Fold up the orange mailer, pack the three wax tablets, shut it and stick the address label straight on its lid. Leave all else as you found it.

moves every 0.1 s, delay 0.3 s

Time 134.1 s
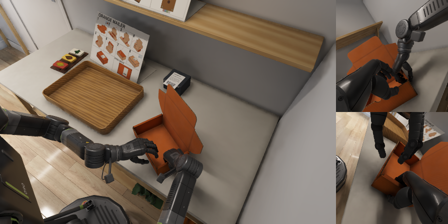C551 R508715348500600500454500589008t514536623i521558624m504559624r488561621l473562609e491664258 L489693347553584509423553463031t515476625i521430626m504431626r487430621l472427609e381687382

hold
hold
L498509501
L498518502
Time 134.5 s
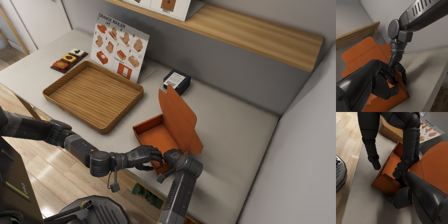C551 R508715348500600500454500589008t514536623i521558624m504559624r488561621l473562609e491664258 L492697343553584510423553464031t515476625i521430626m504431626r487430621l472427609e386688376

Ri500498500 L498519502500501500500
L497517503
L498521504i500503500
Rt502503499 L499523506i500505500
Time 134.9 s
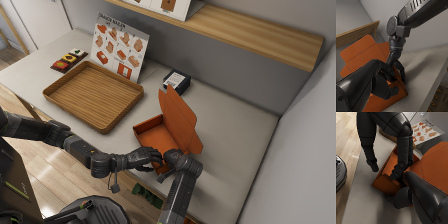C551 R508715348500600500454500589008t514536623i521558624m504559624r488561621l473562609e491664258 L492700343555583510424554464032t515476625i521429626m504431626r487430621l472427609e384689376

L501522506i499508500
R501500502 Li499510499
Li498513499
L502518505i499514499
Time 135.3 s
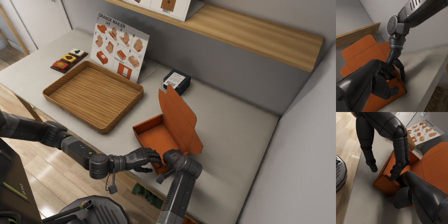C551 R507715348500600500454500589007t514536623i521558625m504559624r488561621l473562609e491664258 L491702343558581509425557465035t515476625i522423626m504431626r487430621l472427609e381689376

Rt503504500 Li499515498e503498502
Li499517498
Li498518497
Rt502504499 L502515504i498519497
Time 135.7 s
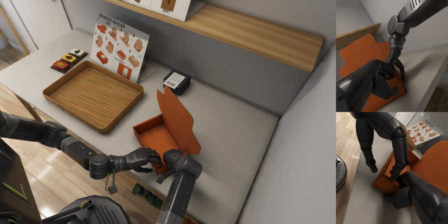C551 R507715348500600500454500589007t514536623i521558624m504558624r488561621l473562609e491664258 L491702343558581509426557465035t515476625i522423626m504431626r487430621l472427609e381690376

Rt500501499m500499500 L503500502i498521497
Rt500499500i500501500m500501500r500501500 L504483502500500507500i498521496m500499500r500499500
Rt500498500i500502500m500502500r500502500l500502500 L502471511501507510500e516482523
Rt500498500i500503500m500503500r500503500l500503500 L496464524502515512500t500501500i500502499m500498500r500498500l500499500e512468546
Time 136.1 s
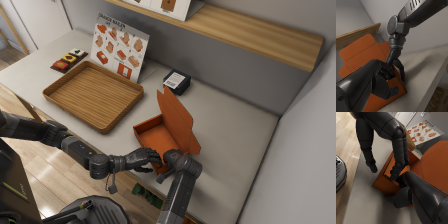C551 R507715348500600500454500589007t515536624i521557624m504558624r488561621l473562609e491664258 L491702343558581509425557465034t515476625i521424626m504431626r487430621l472427609e381689377

Rt500497500i500503500m500503500r500503500l500503500 L491468539503518513500i501489503e501460558
R499497501i500503500l500502500 L488474548503517512500i501487503e491456559
R500483501500502500500t500493501i500508501m500506501r500505500l500506500 L488478554503516511500t500501500i501489502l500499500e485452556
R502468500500504500500t500496500i500505501m500503501r500502500l500503500 L489482553502517511500
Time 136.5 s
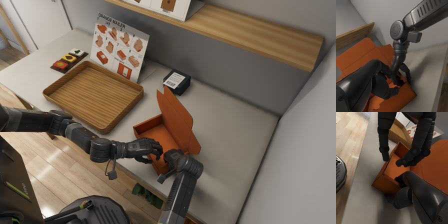C551 R508715348500600500454500589011t515534624i521559624m504561624r488563621l473564609e491664258 L491691350547588504414546477027t515477625i520442623m504429626r487429621l472427609e386683386

R501458496500505500500t500493500i500507501m500507501r500506500l500506500 L491484552502519513500t500501500i500497500m500499500r500499500l500499500
R499458492500505500500t500497500i500502500m500503500r500501500l500502500 L494487545503521513500t500499500i500501500m500501500r500501500l500501500
R500468486500504500500t501494500i500506500m500506500r500505500l500506500 L499492529502525509500
R502481482500503500500 L503500514501528504500t500496500i500504500m500503500r500502500l500503500
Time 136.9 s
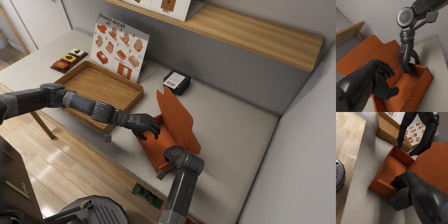C551 R508706349500600500457500590023t514528624i521566625m504565625r488567621l473569609e492662257 L486684371531595499405531501034t515478625i521429626m504428626r487428621l473426609e381663408

R502492486 L505509505500530501500t501495499i500503499m500501499r500504500l500503500
R501496494500501500500 L506515503500531500500t501488497i500506498m500503499r500506500l500505500
L504522501499531500500t500497500i500503500m500505500r500504500
Rm500501500 L502525501499529500500t501492498i500504499m500503499r500503500l500503500
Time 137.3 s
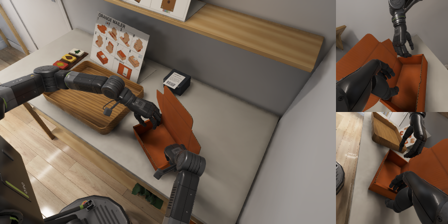C551 R509695343500600500462500593035t515522624i521572625m504571625r488572621l473575609e495658251 L485682382519598493409520536030t515476625i521431626m504430626r487429621l473428609e380648417

L500517499500519499500t502481493i500510497m500505498r500501500
Lt499500500i501500500m500501500
L499499499t500495499i500503500m500503500
Lt499514505i500494503m500499502
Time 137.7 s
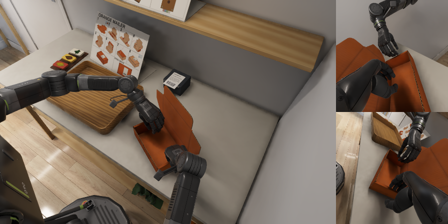C551 R509695342500600500463500593036t515522624i521573625m504572625r488573621l473575609e495657249 L487692382514598485431521570016t516467623i521437624m504434624r487435621l473432609e388650413

Li500497501
R499500500 Lt499509502
R498499499 Li500499500
hold
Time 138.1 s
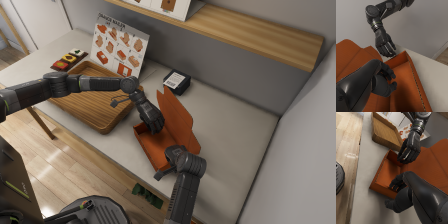C551 R509695342500600500463500593036t515521624i521573625m504573625r488573621l473575609e495657249 L487692382514598485433521572014t516465623i521437625m504436625r487435621l473433609e389651412

hold
hold
hold
Le501511494
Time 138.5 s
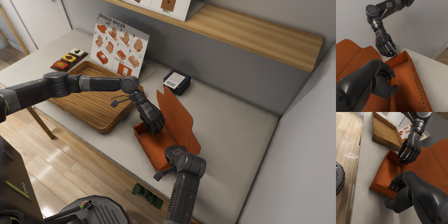C551 R509695342500600500463500593036t515521624i521573625m504573625r488573621l473575609e495657249 L487692382514598485433521572021t515471624i521435625m504435626r487435621l473433609e390651412

Le502521488
Le503524485
Le504523483
Le505522481
Le506521480
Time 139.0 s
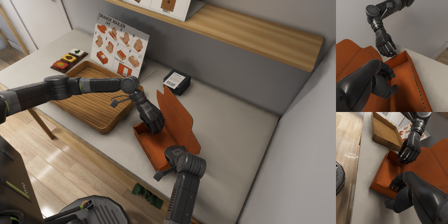C551 R509695342500600500463500593036t515521624i521573625m504573625r488573621l473575609e495657249 L487692382514598485433521572021t515471624i521435625m504435626r487435621l473433609e390655410

Le507520479
Le509519478
Le510517477
Le508512483
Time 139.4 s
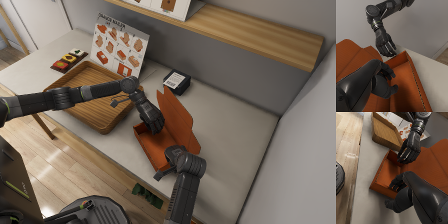C551 R509695342500600500463500593036t515521624i521573625m504573625r488573621l473575609e495657249 L487692382514598485433521572021t515471624i521435625m504435626r487435621l473433609e391665402

hold
hold
hold
R497481497502508501500e502493489 L497511503t500499500m500501500r500502500l500502500
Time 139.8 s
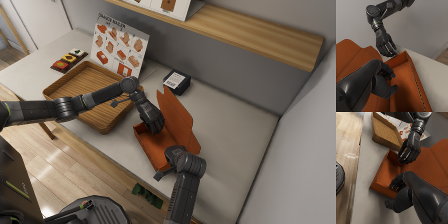C551 R509695342500600500463500593036t515521624i521573625m504573625r488573621l473575609e495658249 L487692382514598485433521572021t515471624i521435625m504435626r487435621l473433609e395672394

R496464495505516501500t500499500r500501500 L496525504t501493499i500503499m500502499r500503500l500503500
R496458498506519501500 L499538498t500498500i500502500m500503500r500501500l500502500
R496463502506519501500i500501500m500501500l499501500 L503544491t501494498i500503499m500502499r500501500l500502500
R497466507506519500500 L504537492t501485495i500508498m500505498
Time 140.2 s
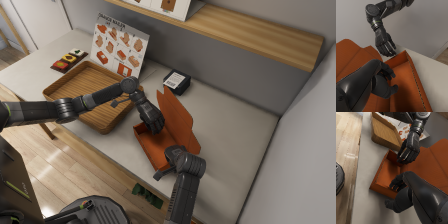C551 R509692342500600501467499594036t515521624i521573625m504573625r488573621l473575609e495657248 L487694383514598485433521572021t515471624i521435625m504435626r487435621l473433609e394672393

R497468509506519500500t500499500r500501500 L501525497t499500500i499500500m500501500r500501500
R497469512506519500500 L499516500t500495499i500503500m500502500
R496470513506519500500l500501500 L498516500t499509503i500496501m500498501
R496473513505519500500 L499509500i500498501
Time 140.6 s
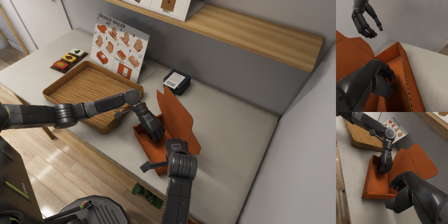C551 R508677343501599510494490599038t515521624i521573625m504573625r488573621l472576609e496653242 L488710380514598485433520572008t516463622i521440624m504439624r487437621l473436609e394676389

R497473513505520499500t500499500i500501500m500501500 Lt499510503
R500473514504520499500 L499507499t499512504
R500473515503519498500r500501500 Lt498513504
R502472517503519498500 Lt498515504
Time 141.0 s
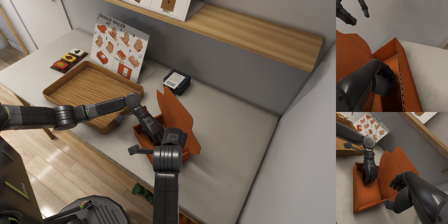C551 R507665348504598518521482596039t515520624i521573625m504574625r488574621l472577609e497652245 L488715381515598485433521572005t516459621i521439625m504439625r487438621l473436609e394677388

R503472518503520498500 Lt498516504
R505474520503520498500 Lt498517504
R506476521502520498500t500499500i500501500l500501500 Lt497518504
R509481523502520498500 Lt497519504
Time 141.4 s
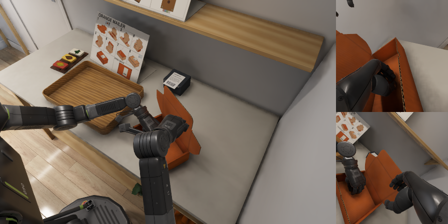C551 R507653354512597521547476585040t515519624i521574625m504575625r488575621l472577609e499650255 L488715380515598485433521572008t516461622i521438625m504438625r487438621l473436609e394677388

R512486525502519498500 Lt497520504
R517492528502518498500 Lt497520504
R521497529501516498500t500502500i500498500m500498500r500498500l500498500 Lt497521503
R516501521500511499500t500506500i500497500m500499500 Lt497522503
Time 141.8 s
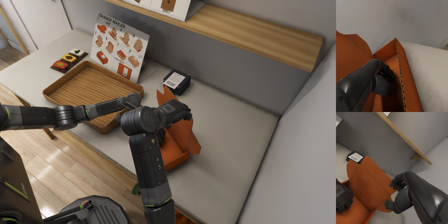C551 R510643362520596520569472567041t515519624i521575625m504575625r488575621l472577609e499645271 L489714380515598485434521572009t516463623i521438625m504438625r487438621l473436609e394677388

R508504511500506499500t500501500i500498500m500499500l500497500 Lt496523503
R503509503t500501500r500497500l500496500 Lt496524503
R500514500t501510498i500494499m500497499r500494500l500494500e500506496
R498520499500500500500t500501500i500498500m500498500r500499500l500497500e500509493 Lt496525503
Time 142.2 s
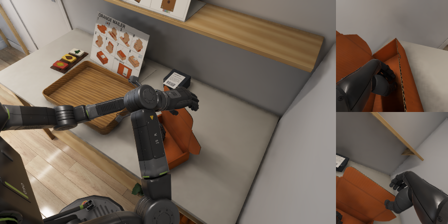C551 R518642373526595516581469550038t515521624i521574625m504573625r488574621l472576609e496641284 L489714380515598485434521572010t516463623i521438625m504438625r487438621l473436609e394677388

R498522500t500502500i500496500m500496500r500497500l500498500 Lt496525503
R498515500t499499502m500497501 Lt496526503
Rt500501500i500499500m500500501 Lt495526503
Rt501515496i500492498m500497499 Lt495527503
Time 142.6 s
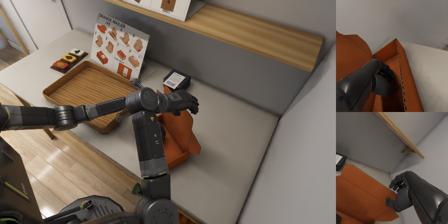C551 R518647373527595516582469548028t516527623i521569625m504572624r488569621l472571609e496644284 L489714380515598485434521572012t516465624i521438625m504438625r487438621l473436609e394677388

R500500501t500502500i500499500m500498500r500498500l500498500 Lt495527502
Rt500501501i500497501m500495500r500496500l500495500 Lt495527502
Rt499498502i500499501r500496500l500495500 Lt495527502
Ri500496500m500495500r500496500l500495500 Lt495527502
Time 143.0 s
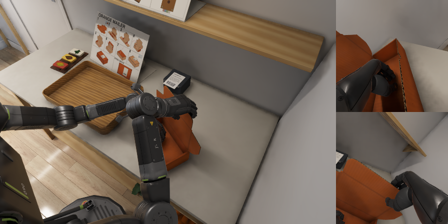C551 R518651373527595516582469548024t515529623i521567625m504569625r488568621l472571609e495646283 L489714380515598485434522572012t516466624i521438625m504438625r487438621l473436609e394677388

Rt500504500i500494500m500495500r500496500l500495500
Rt500504500m500495500r500496500l500495500
Rt500504500i500495500m500495500r500496500l500495500
Rt500504500i500494500m500495500r500496500l500495500 Lt495528501
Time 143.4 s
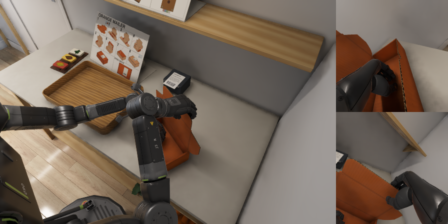C551 R518651373527595516582469548018t515531624i521563625m504564625r488564621l472565609e495646283 L489714379515598485434522572013t515466624i521438625m504438625r487438621l473436609e394677388

Rt500504500i500494500m500495500r500496500l501495500
Rt500504500i500494500m500495500r500495500l501495500
Rt500504500m500495500r500495500l500498500
Rt501508497i500495498m500498499r500493500 Lt497523502
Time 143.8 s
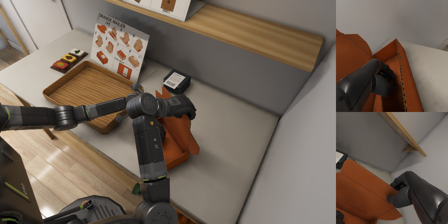C551 R518651373527595516582469548007t515536624i521557626m504558625r488559621l472559609e495646283 L489714379515598485434522572013t515467624i521438625m504438625r487438621l473436609e394677388

Rt502521491i499489495m501496497l500498500 Lt497522502
Rt504533483i498483491m501493495r500495498l501498499
R499500501501500499500t504534482i498482491r501494497l501497499 Lt498521503
R494501498504501493500t504534482i497482491m500492496r501493497 Lt498520503
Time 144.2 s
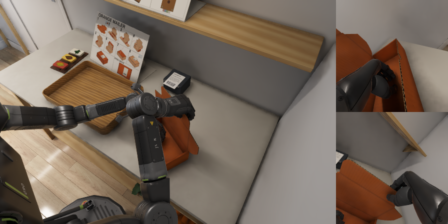C551 R518651373527595516582469548000t515537625i521552626m504553626r488553622l472556609e495646283 L489714380515598485434521572017t514470623i521438625m504438625r487438621l473436609e394677388

R489503495508501487500r501494497 Lt498519503
R487505494510500483500
R488507494510500482500r501493497 Lt498519502
R489509495510501482500 Lt498519502
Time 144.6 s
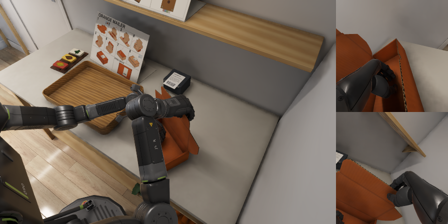C551 R518652373530594517581465547000t515539624i523551625m504552624r487552622l472556609e495647281 L489714380515598485434521572016t515470624i521438625m504438625r487438621l473436609e394677388

R490511496511501483500e495517484 Lt499518502
R492513496511501483500e495516485
R493515497510501483500
R495517498510501483500 Lt500518502
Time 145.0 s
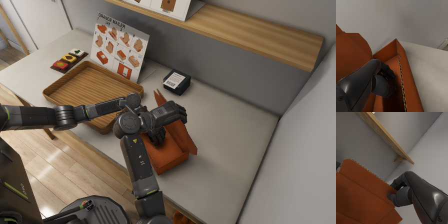C551 R513652370552580530569440541000t515540624i523551625m504552624r487552622l472556609e494654274 L489714380515598485434521572015t514469624i521438625m504438625r487438621l473436609e394677388

R496519499510501483500t505532483i497481490m501493496r502491496l502496499
R497522499510500484500 Lt501517502
R498523500510500484500e491514493 Lt501517503
R500522500510501483500e492512497 L497511502
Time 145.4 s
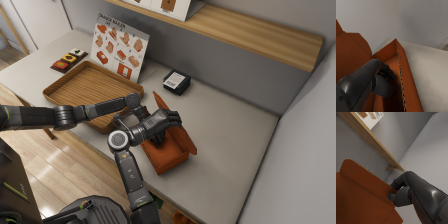C551 R510654368570559541551419530000t515540623i523552625m504553624r487553622l472557609e492660269 L489714380515598486434521572015t514468624i521438625m504438625r487438621l473436609e394677388

R501520501510501483500r501492496l499500500e491511501 Lt501517503
R502520502510500484500e491510504
R503518502509500485500 Lt502517502
R502514502505500491500
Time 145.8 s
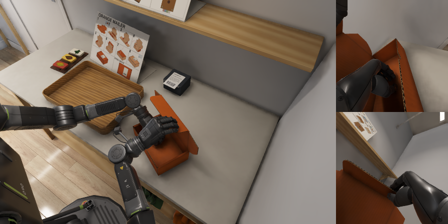C551 R509659368582533547528406517000t515540623i520552625m504553624r487552622l474553609e489666266 L489714380515598486434521572015t514468624i521438625m504438625r487438621l473436609e394677388

R502509501502500497500
hold
Ri499481491m500494498l500499500 Lt502516503
hold
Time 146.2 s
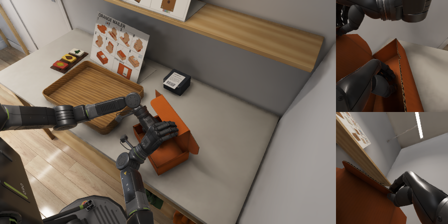C551 R509664368586509550507400505000t515540624i520552625m504552624r487552621l473554609e486669268 L489714380515598486434521572014t515468624i521438625m504438625r487438621l473436609e394677388

R503509502502500498500
R505517503506500491500
R504519504506500490500
R503515503503500495500
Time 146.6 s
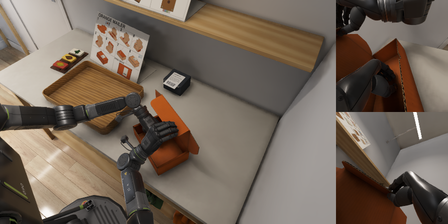C551 R509664368586507550506400504000t516540624i522552625m504552624r487552621l473553609e486669268 L489714380515598486434521572014t515468624i521438625m504438625r487438621l473436609e394677388

R501509502499500501500t501517494i498489496m501496499r501496498
R501506502497500505500t500499500i500499500m500499500r500499500
R501504501496499506500t500499500i500500499m500501500r500501500l500501500
R500501501496500506500t500498499i500501499r500501499l500502500 Lt503516502
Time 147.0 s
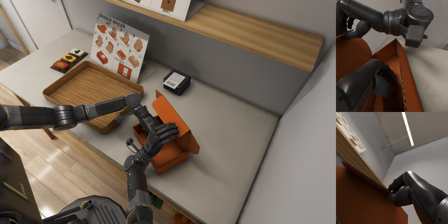C551 R510667368586492550493400496000t516540624i523553626m504553625r487552622l473553609e483671272 L489714380515598486434521572014t515467624i521438625m504438625r487438621l473436609e394677388

R499498501497500506500t500501500i500498499m500499499r500499499l500501500
R499495500497500506500t500500499i500499499m500499499r500499499l500501500
R498494499496500506500t500494500i500506499m500506499r500508500l500508500
R495493497496500507500t500491500i500512499m500510499r501509499
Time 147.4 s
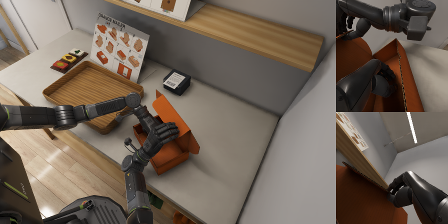C551 R510667368587500550500400500003t516537624i523556626m504556625r487555622l473554609e484671270 L489714380515598486434521572014t515468624i521438625m504438625r487438621l473436609e394677388

R489491494495500509500t500494501i499508500m500508500r500509500l500507500 L494499499t502518503i500498500m500498501r500498500l500498500
R482489490495500510500t500494500i498509499m501509500r501509499l500509500e504498490 L489477496m500498500
R480487483495498513500t500494500i498504500r501509499l500508500 L487457494499499500500t501518501i500496500m500496500r500496500l500496500
R483484474494494519500i499503500r501505500l500507500 L487444493t499498499
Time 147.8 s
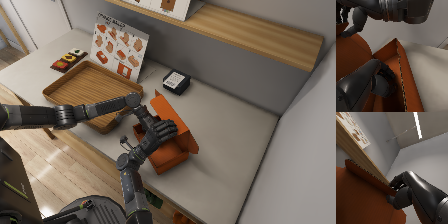C551 R508665367586511550509401505017t516531624i523564625m504563624r487563621l472561609e485670267 L489714380515598486434521572015t516468624i521438625m504438625r487438621l473436609e394677388

R489485466494492523500t500494501i500503501m500502501r500503501l500507500 L484450499498493501500t498492498i500496500m500496500r500496500l500496500
R495488463495491525500m500502501e512483457 L480459510495482502500t498490498i500497500m500497500r500497500l500496500
R501494463495489524500t500496500i500503500m500503500r500502500l500504500e513475450 L475471523493475502500t499496499i500495500m500495500r500495500l500495500
R506498464494485523500r500502500e512464439 L470476535493473502500
